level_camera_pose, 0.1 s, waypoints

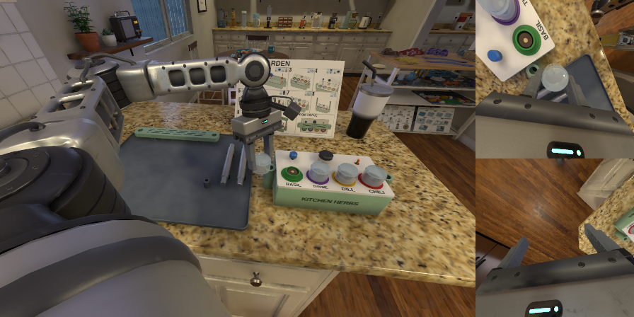R 466 98 -79, 0 100 0, -69 0 72, 110. L 57 303 354, 13 98 -18, -79 0 -62, 46. Base. Head 46 40. Camera 438, 0 64 77, 100 0 0
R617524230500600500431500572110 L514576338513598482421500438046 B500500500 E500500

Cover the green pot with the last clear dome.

L531575339514597482422499437035 E499499
